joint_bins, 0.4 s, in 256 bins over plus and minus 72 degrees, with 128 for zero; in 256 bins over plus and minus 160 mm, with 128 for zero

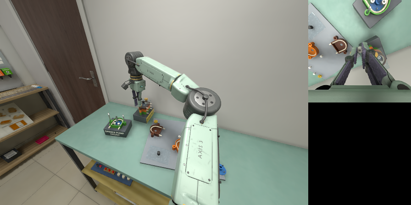R joints 6 114 -80 73 -69 105 -80, 694 317 992, 0 0 -100, 48 88 0, 11. Torso joints 561. Base. Camera 239 33 1314, 79 32 -52, 37 -93 0

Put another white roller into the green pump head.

111 129 122 126 130 124 165 17 128 128 128 128
